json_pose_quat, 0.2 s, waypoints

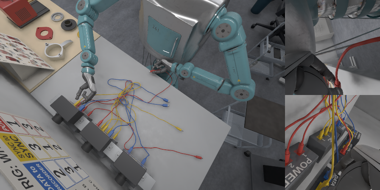R 659 -126 139, 97 -2 -24, 0 100 -8, 11, tips 15 28 125, 15 65 126, 6 44 74. L 221 31 43, 66 -52 -55, 62 78 0, 0, tips 16 -37 124, 16 -59 125, 6 -45 63. Base. Camera 658 249 809, -31 -20 -93, -62 78 4
{"right": {"position": [0.659, -0.126, 0.139], "rotation": [0.614, -0.023, 0.788, -0.034], "gripper": 0.011, "thumb": [0.015, 0.028, 0.125], "index": [0.015, 0.065, 0.126], "middle": [0.006, 0.044, 0.074]}, "left": {"position": [0.221, 0.031, 0.043], "rotation": [0.450, 0.292, 0.829, -0.156], "gripper": 0.000, "thumb": [0.016, -0.037, 0.124], "index": [0.016, -0.059, 0.125], "middle": [0.006, -0.045, 0.063]}, "base": [0.000, 0.000, 0.000]}

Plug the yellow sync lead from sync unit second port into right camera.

{"right": {"gripper": 0.012, "thumb": [0.015, 0.029, 0.125], "middle": [0.006, 0.043, 0.073]}, "left": {"position": [0.227, 0.020, 0.052], "thumb": [0.017, -0.050, 0.119], "index": [0.019, -0.046, 0.120]}}
